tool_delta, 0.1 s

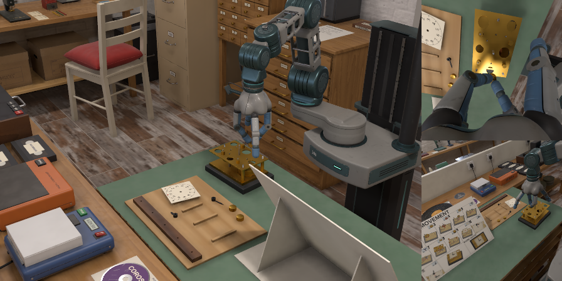R 119 746 1416, 0 100 0, 100 0 5, 2, tips 0 -10 157, 105 0 153, 0 11 158, -97 0 156. Base. Camera 1725, 0 47 88, 100 1 0

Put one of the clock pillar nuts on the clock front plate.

R509526503500500472498t500507497i500500500m500490495r500500500 B500500500
